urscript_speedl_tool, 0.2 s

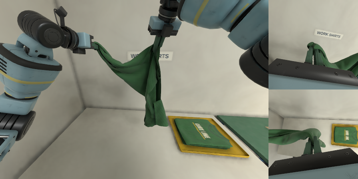R 105 -1 470, -10 85 52, 98 0 20, 6. L -196 -12 489, 26 17 95, 97 0 -26, 6. Base. Head 3 24. Camera 676, 0 41 91, 100 0 0

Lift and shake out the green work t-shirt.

speedl(in_tool([0.001, -0.001, -0.005, 0.00, 0.00, 0.00]), a=5) # right
rq_move(238) # right
speedl(in_tool([0.000, 0.000, 0.000, 0.00, 0.00, 0.00]), a=5) # left
rq_move(238) # left
set_base([0.000, 0.000, 0.00])
set_head([0.00, 0.00])
